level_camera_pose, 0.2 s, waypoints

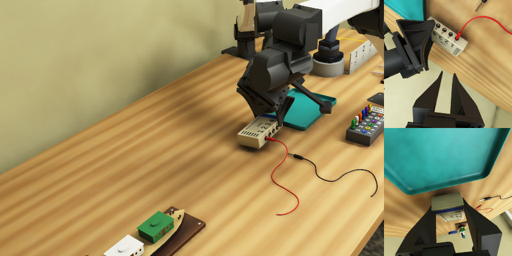R 149 598 1070, -23 87 -43, 79 -8 -61, 60. L 117 505 962, -49 64 59, -46 38 -80, 24. Camera 629, -4 49 87, 100 8 0
R537649517477587457579492439060 L529626491451564559454538420024

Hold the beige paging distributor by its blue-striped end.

R537647517480587455579487440050 L530627491451564559454538420024
